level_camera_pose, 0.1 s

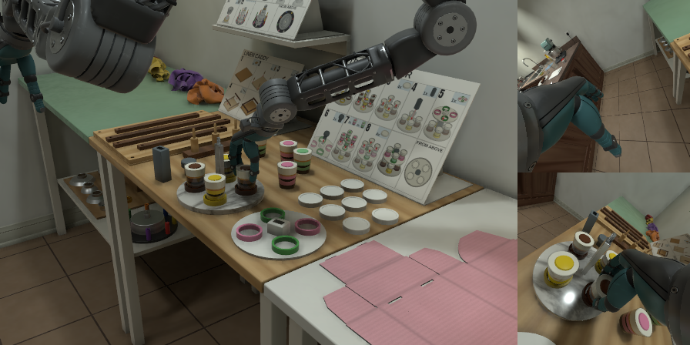R -35 490 1119, 0 100 0, -57 0 82, 39, tips 15 18 124, 24 72 125, 6 73 125, -11 42 56. L -462 269 959, 0 100 0, 87 0 -50, 96, tips 15 12 123, 21 -106 124, 4 -106 125, -13 -107 122. Base. Camera 551, 0 40 92, 100 1 0
R491623530500600500443500582039t500500500i500500500m500500500r500500500 L384567490500600500587500450096t500500500i500500500m500500500r500500500 B500500500

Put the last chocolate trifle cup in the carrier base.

R491623530500600500443501582025t500511498i499494499m501494499 L385567490
